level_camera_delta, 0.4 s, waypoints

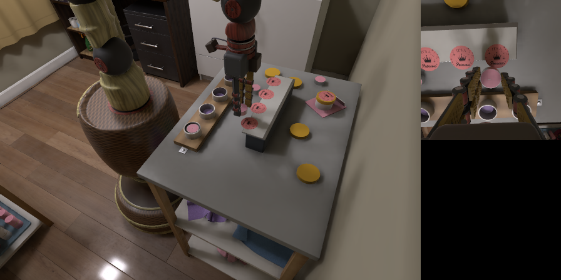R 51 486 542, 2 100 -1, -47 0 -88, 36. Base. Camera 601, -6 76 65, 100 7 0

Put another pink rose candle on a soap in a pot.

R433521552501500501497 B500500500
